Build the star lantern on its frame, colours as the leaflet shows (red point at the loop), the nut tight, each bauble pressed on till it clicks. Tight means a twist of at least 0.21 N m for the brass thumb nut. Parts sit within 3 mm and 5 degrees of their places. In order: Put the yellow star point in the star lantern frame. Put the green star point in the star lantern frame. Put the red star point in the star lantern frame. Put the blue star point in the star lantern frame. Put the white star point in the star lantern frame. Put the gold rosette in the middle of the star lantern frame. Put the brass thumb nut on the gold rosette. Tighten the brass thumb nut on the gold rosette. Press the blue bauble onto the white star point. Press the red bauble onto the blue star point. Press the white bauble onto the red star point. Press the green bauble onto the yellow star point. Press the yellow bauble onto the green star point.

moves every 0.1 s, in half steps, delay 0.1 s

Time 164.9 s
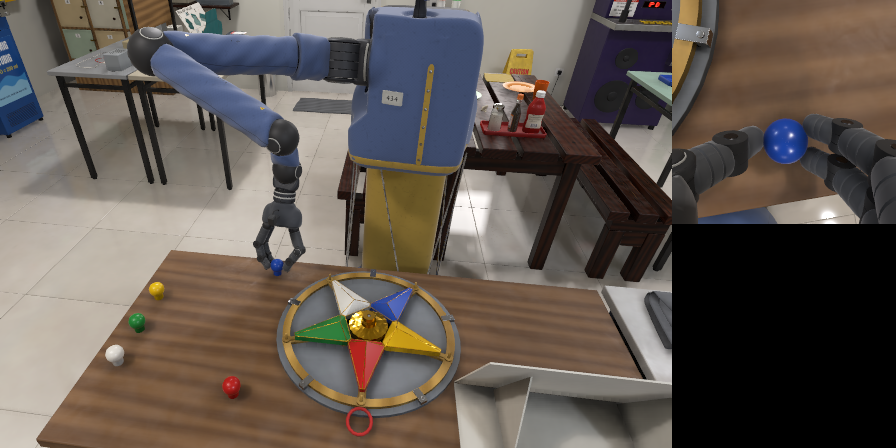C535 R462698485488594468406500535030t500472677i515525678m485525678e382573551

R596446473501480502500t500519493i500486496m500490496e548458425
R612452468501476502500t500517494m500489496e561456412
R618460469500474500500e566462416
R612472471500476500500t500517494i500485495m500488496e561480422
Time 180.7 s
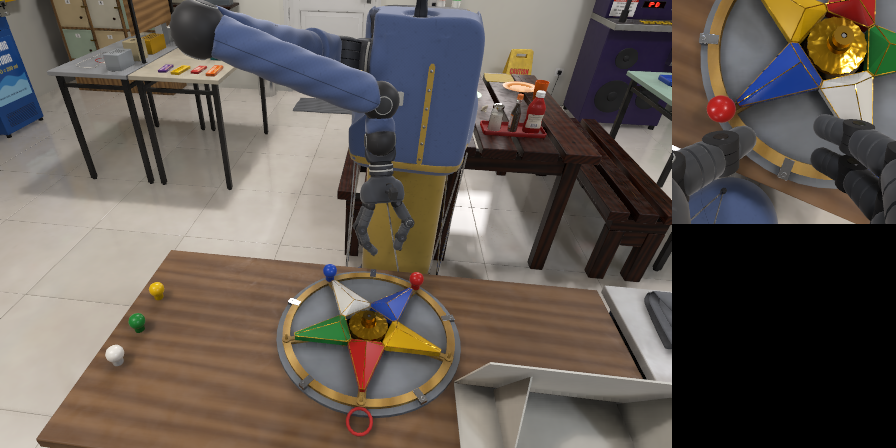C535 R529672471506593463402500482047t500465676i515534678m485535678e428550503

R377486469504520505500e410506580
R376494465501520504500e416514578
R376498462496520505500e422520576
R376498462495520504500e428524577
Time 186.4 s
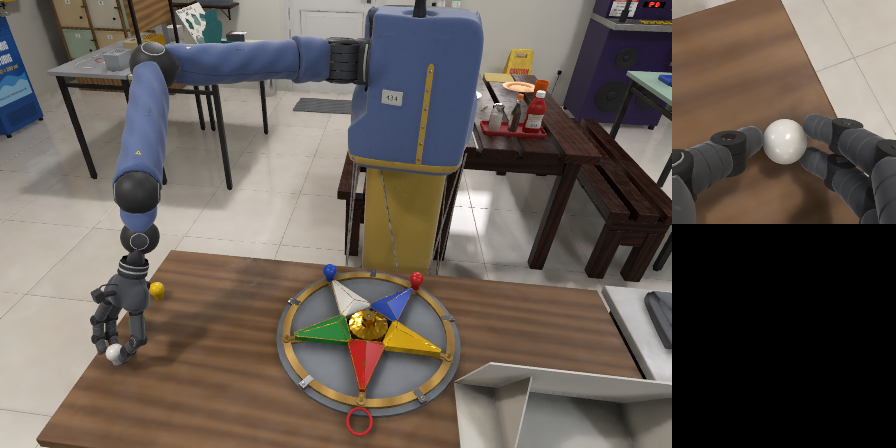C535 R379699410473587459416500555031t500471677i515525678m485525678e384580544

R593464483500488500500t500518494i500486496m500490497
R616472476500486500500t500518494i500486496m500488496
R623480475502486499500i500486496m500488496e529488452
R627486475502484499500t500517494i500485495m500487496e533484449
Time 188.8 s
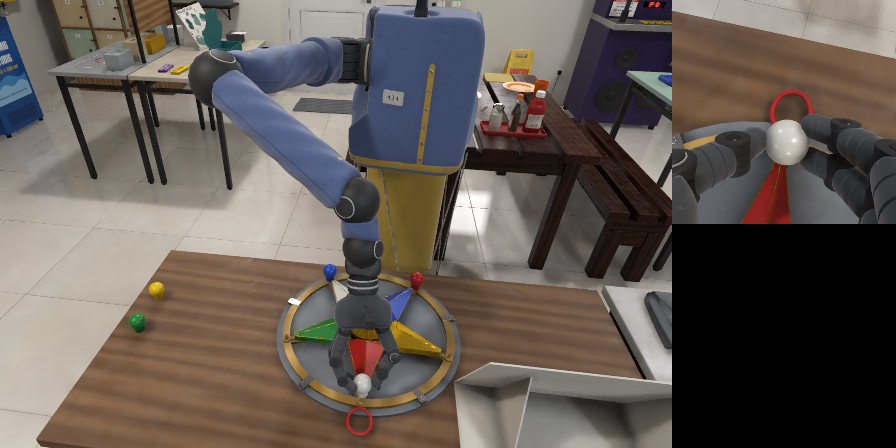C535 R514689383502588452400501497026t500475676i515523678m485524677e437572491

hold
hold
R503500500502500503500
R504502499504500505500
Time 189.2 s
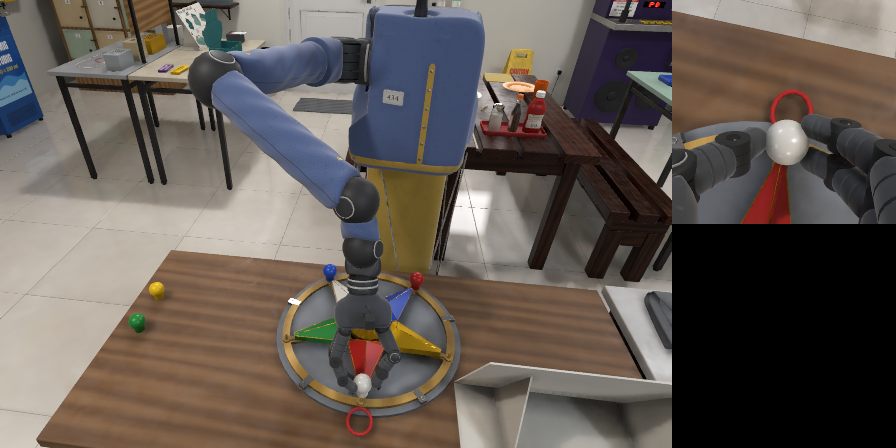C535 R514689383502588452400500497026t500475676i515523678m485524677e437573491

R504504499
R500506500
R500508503
R501508502
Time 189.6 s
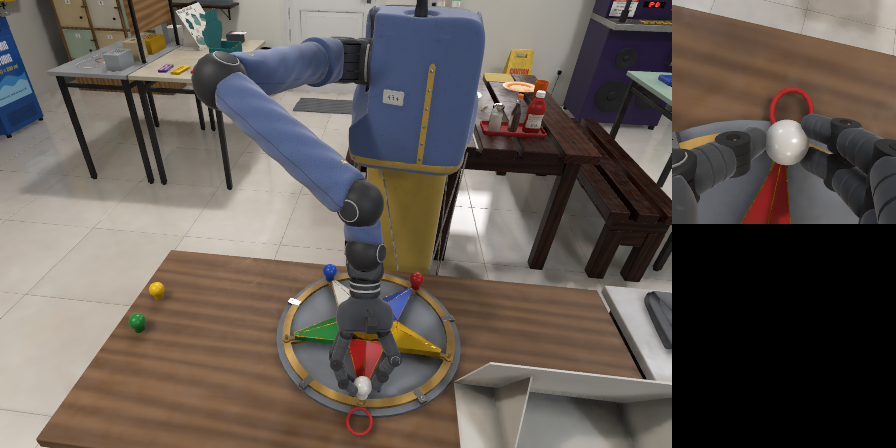C535 R514691383500588453400499497026t500475676i515523678m485524677e439573489

R503508500
R503508500
R502508503
R502508503
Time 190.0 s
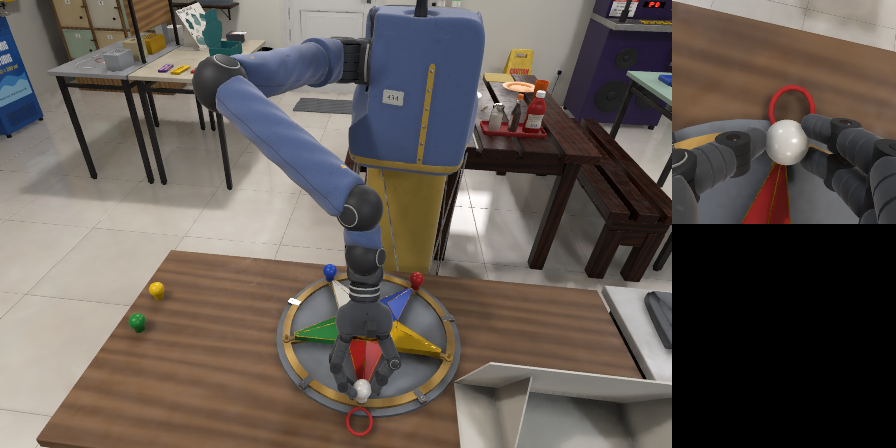C535 R514694382500588453400499497026t500475676i515523678m485524677e439575489

R501508502
R503508500
R504508502
R502508503
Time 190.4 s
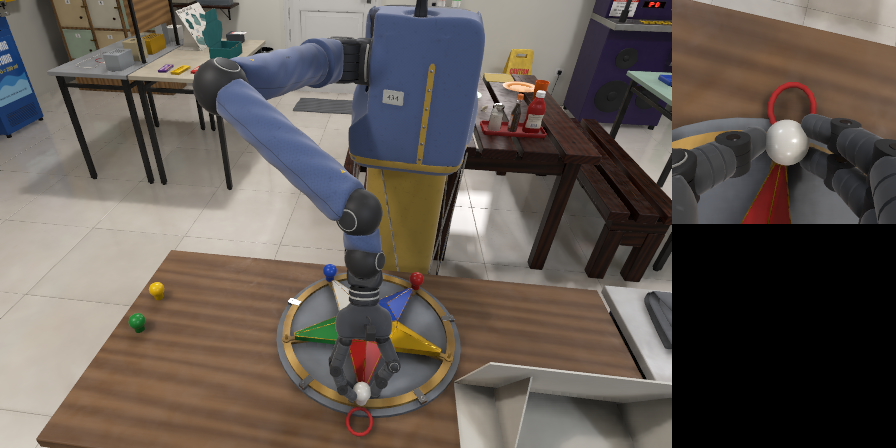C535 R514696382500588453400499497026t500475676i515523678m485524677e439576489

R502512503t500521492i500480493
R501516502
R501520502
R501524502t500522491i500481493
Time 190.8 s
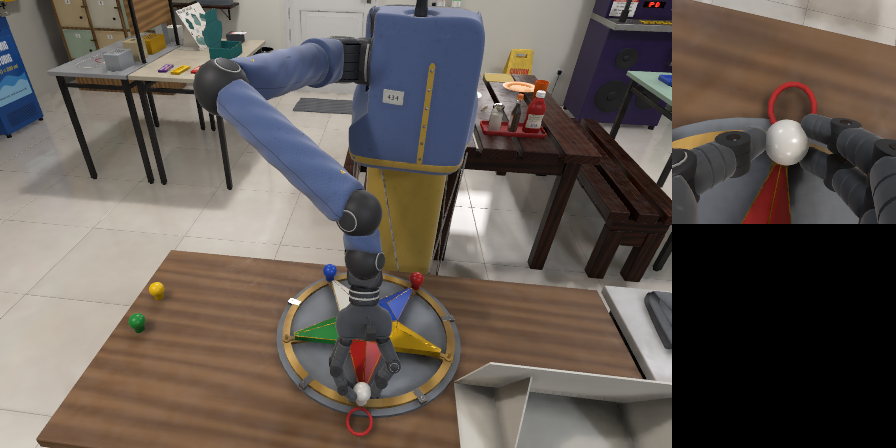C535 R514696383500588453400499497026t500475676i515523677m485524677e439577489

hold
R501498502
hold
hold
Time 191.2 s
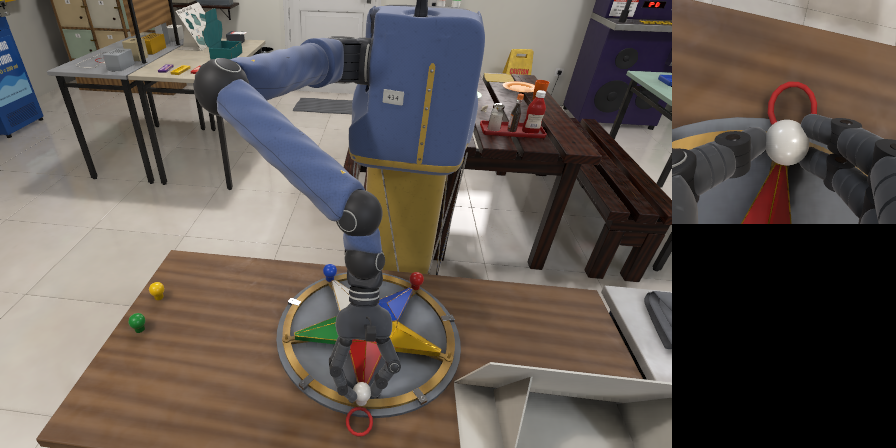C535 R514696382500588453400499497026t500475675i515523677m485524677e439577489

hold
hold
hold
R501496502
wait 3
R501498502t500516494i500487496m500488496
R502500503t500505499i500496499m500497499
Rt500499500i500501500m500501500
R501498502t500498500i500502500m500502500
R501482502t500497500i500503500m500503500
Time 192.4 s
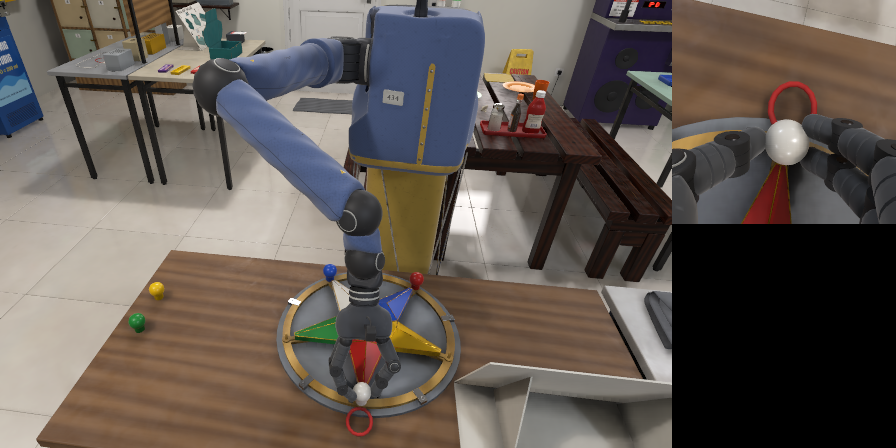C535 R514696383500588453400499497028t500474676i515524678m485525677e439577489

R499460506t500496500i500505500m500504500
R484430518500502500500t500492500i500508500m500507500
R463412534500506500500t500494500
R443408547499510498500
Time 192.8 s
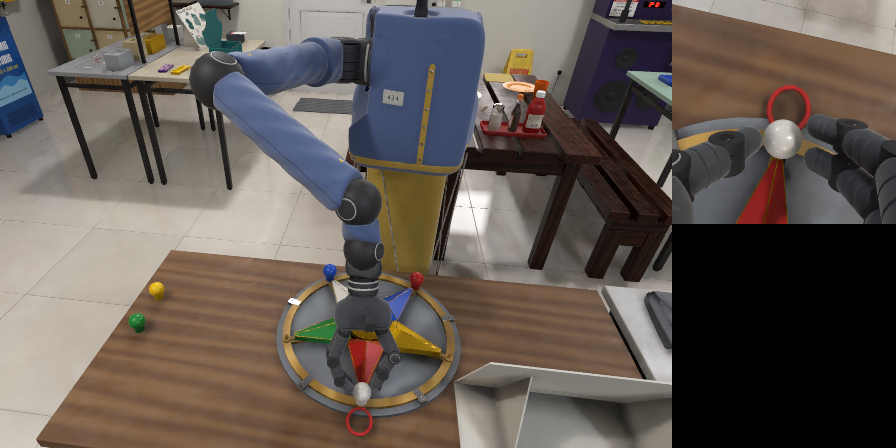C535 R512688384500588453400499498038t500469676i515529678m485530678e436572491

R426414558499512498500
R408428561500512500500
R400444560502514499500t500499501e427470569
R392464556502516499500e428480571
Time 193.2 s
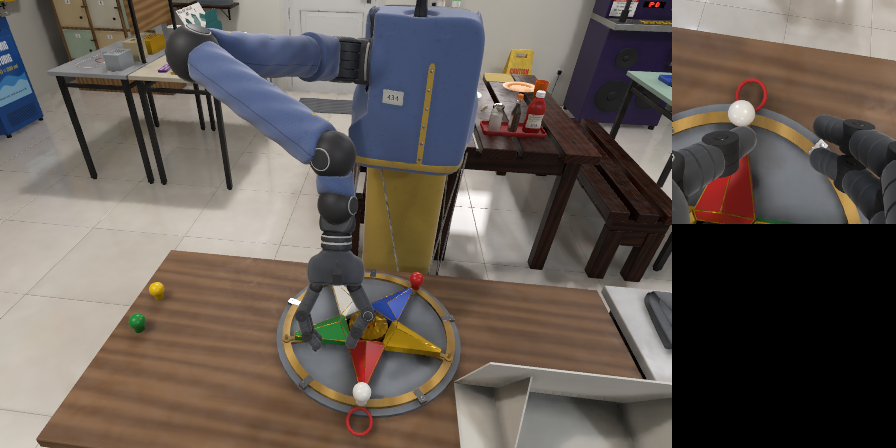C535 R496670396497587452400500506046t500465676i515533678m485533678e421561504

R385480554503518500500e430490572
R380490551503518500500
R380496548503518500500
R380496548503518500500
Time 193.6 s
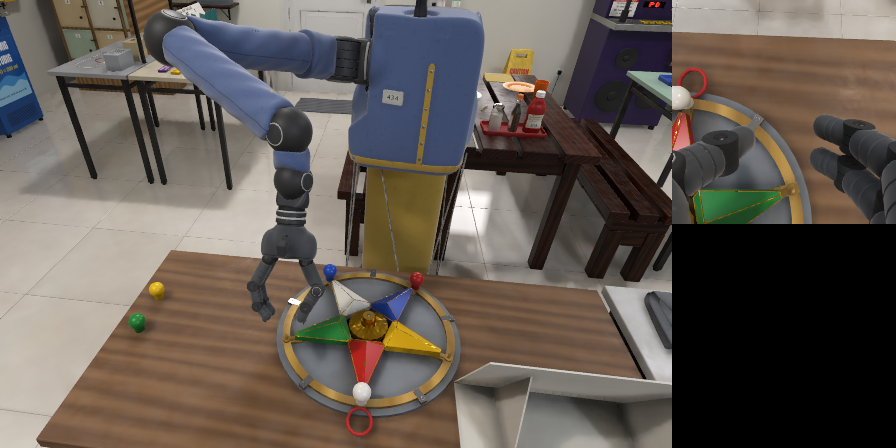C535 R471665407492588453402501518047t500464677i515534678m485534678e405558521

R381496549504518502500e446506570
R381496549501518502500e450506572
R381498549501518502500e451512574
R381498549501518502500e454516574
